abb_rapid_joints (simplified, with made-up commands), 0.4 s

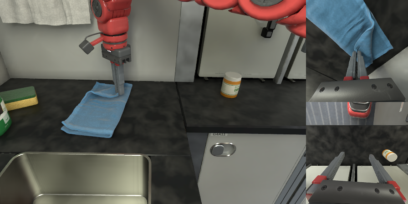R joints 33 35 -33 6 16 -40 40, 617 5 177, 0 0 -100, 0 100 0, 80. L joints 16 32 16 0 0 -30 -87, 591 550 29, 5 -1 -100, 62 79 2, 3. Torso joints 880. Camera 58 408 324, 85 6 -53, 9 -100 3
T_ROB_R: MoveAbsJ [33.3,35.3,-32.9,5.9,16.5,-39.7,39.8], v10, fine, tool0;
T_ROB_R: g_MoveTo 80.0;
T_ROB_L: MoveAbsJ [15.7,31.5,16.4,-0.5,0.2,-30.1,-86.5], v10, fine, tool0;
T_ROB_L: g_MoveTo 3.1;
Set_torso [880.0];

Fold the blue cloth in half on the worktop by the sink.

T_ROB_L: MoveAbsJ [28.6,30.6,7.7,0.9,0.4,-27.1,-82.5], v150, fine, tool0;
T_ROB_L: g_MoveTo 3.9;
